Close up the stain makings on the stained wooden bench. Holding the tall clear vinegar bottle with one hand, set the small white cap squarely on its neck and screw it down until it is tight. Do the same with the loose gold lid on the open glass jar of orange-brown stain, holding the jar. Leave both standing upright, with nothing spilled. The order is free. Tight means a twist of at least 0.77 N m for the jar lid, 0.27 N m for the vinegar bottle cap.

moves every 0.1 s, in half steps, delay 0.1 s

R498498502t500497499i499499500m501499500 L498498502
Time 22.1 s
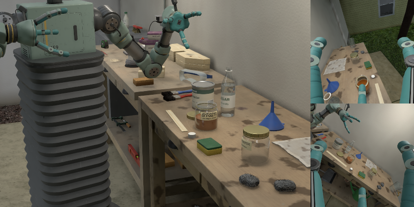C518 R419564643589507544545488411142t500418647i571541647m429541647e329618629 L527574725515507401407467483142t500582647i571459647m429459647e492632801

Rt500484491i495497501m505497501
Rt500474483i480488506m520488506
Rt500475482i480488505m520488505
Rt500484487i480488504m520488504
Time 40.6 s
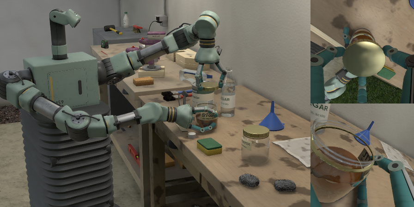C518 R552657677597518515515500401087t500388626i518510647m482510647e425653656 L547625687500600500599500486079t500552647i539478646m461478646e530588752

hold
hold
hold
Rt500508507i490494499m510494499
Rt500520516
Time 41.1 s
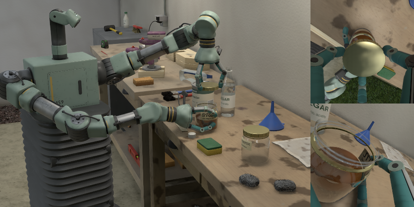C518 R552657678597518515515500401084t500389628i517510647m483510647e425653656 L547625687500600500599500486079t500552647i539478646m461478646e530588752

Rt500526517
Rt500528515i495497499m506497499
Rt500532514i491492497m509490496
Rt500533512i490486495m511486495
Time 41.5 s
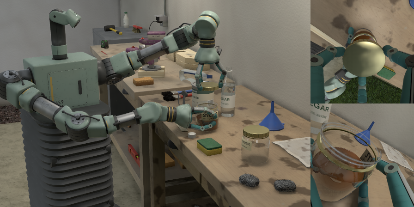C518 R552656678597518515515499401070t500407641i512513649m487514650e425653656 L547625687500600500599500486079t500552647i539478646m461478646e530588752

Rt500534510i490483494m511484494
Rt500535509
Rt500535508
Rt500535508
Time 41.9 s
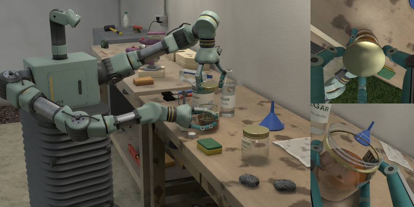C518 R552656678597518515515500401069t500414644i512517651m487518651e425653656 L547625687500600500599500486079t500552647i539478646m461478646e530588752

Rt500535507
hold
hold
L498498500500490500500
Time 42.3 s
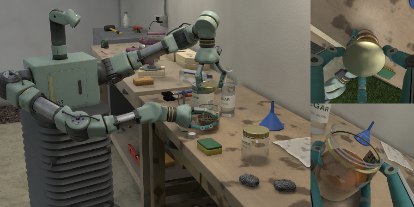C518 R552656678597518515515500401069t500418645i512519651m488520651e425653656 L547625687500600500599500486079t500552647i539478646m461478646e530588752

L498498498500476500500
L498498498500450500500
L498496496500428500500
L500496496500410500500e497494490
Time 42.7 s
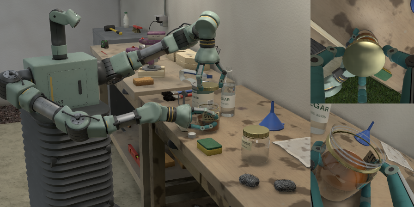C518 R552656678597518515515500401069t500418645i512519651m488520651e425653656 L547625687500600500600500509079t500552647i539478646m461478646e530589751

L500496496500398500500
L500496496500394500500
L498496496500390500500
L500498496500390500500
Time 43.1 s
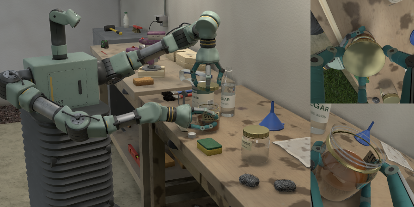C518 R552656678597518515515500401069t500418645i512519651m488520651e425653656 L548625686500600500581500558079t500552647i539478646m461478646e530588750

L500498496500390500500e499500490
L500498496500390500500i485506497m514507497
L498496496500390500500
L498496496500390500500e497498490
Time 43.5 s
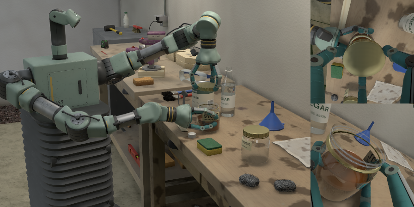C518 R552656678597518515515500401069t500418645i512519651m488520651e425653656 L548625685500600500529500596079t500552647i539477646m461478646e530588749

L500496496500394500500
L500496494500404498500
L500496496500418498500
L498496496500438500500
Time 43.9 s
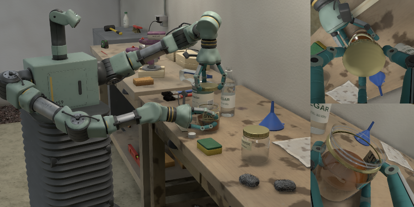C518 R552656678597518515515500401069t500418645i512519651m488520651e425653656 L549625684500600500469500595079t500552647i539477646m461478646e529588748

L498498498498458500500
L498498500498478500500
hold
L498496502500498500500
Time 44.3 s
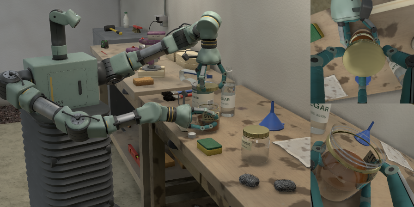C518 R552656678597518515515500401069t500418645i512519651m488520651e425653656 L549625684500600500447501585078t500552647i539477646m461478646e529588748

L496496500
hold
L496498500
L498506500500496500500
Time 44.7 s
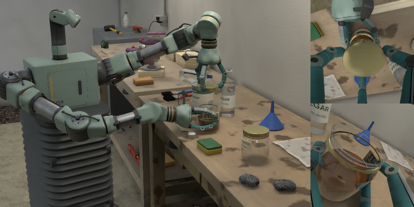C518 R552656678597518515515500401069t500418645i512519651m488520651e425653656 L549625684500600500447500585078t500552647i539477646m461478646e529588748

L500516500500492500500
L502532500500482500500
L502542500500476500500
L502550500500470500500
